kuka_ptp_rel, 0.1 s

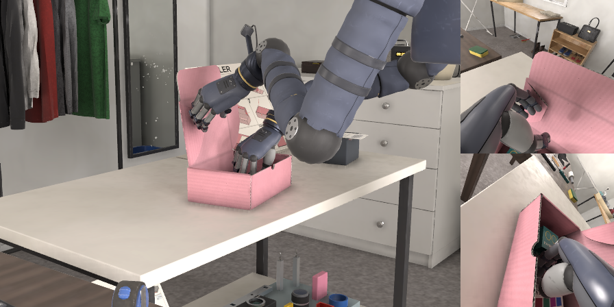R joints 45 14 -70 69 65 -46 -47, 531 33 19, 18 -3 -98, 8 100 -2, 3, tips 16 37 125, 21 53 126, 4 56 125, -12 56 122, -27 58 109. L joints 20 12 -33 106 -15 -82 110, 594 114 189, 56 -41 -72, -49 -87 11, 39, tips 15 -19 125, 21 -72 125, 4 -74 126, -13 -74 122, -27 -77 109. Torso joints 789. Base. Camera -441 1198 413, 66 -73 -21, -74 -67 0

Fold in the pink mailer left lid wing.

R: GRIP(20.3)
L: PTP_REL {A1 0.40, A2 -0.04, A3 0.20, A4 -0.94, A5 0.31, A6 0.78, A7 -0.22}
L: GRIP(39.3)
